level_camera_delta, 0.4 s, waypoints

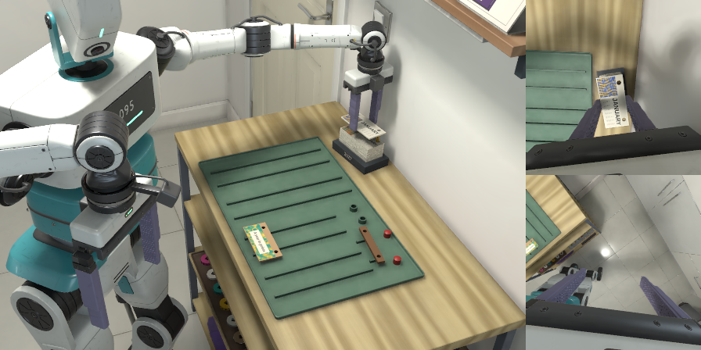R -196 744 693, 0 100 0, -41 0 -91, 128. L 281 1031 1570, 0 100 0, 85 0 52, 57. Base. Camera 1149, 0 61 79, 100 0 0

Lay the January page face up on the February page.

R500500500 L501505501500500500495 B500500500
